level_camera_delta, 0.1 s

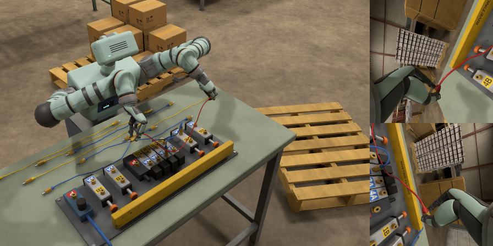R -162 812 921, -25 89 -39, 84 -1 -55, 5, tips 14 26 105, 13 49 106, 6 38 53. L 126 813 1176, 34 89 30, -66 0 75, 4, tips 12 -27 104, 13 -49 106, 5 -38 53. Base. Camera 1036, 1 63 78, 100 -2 0

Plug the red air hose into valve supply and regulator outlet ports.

R499479501500500500495t500509498i501492498 L500478500499500499496t501493498i501508498m500500500 B500500500
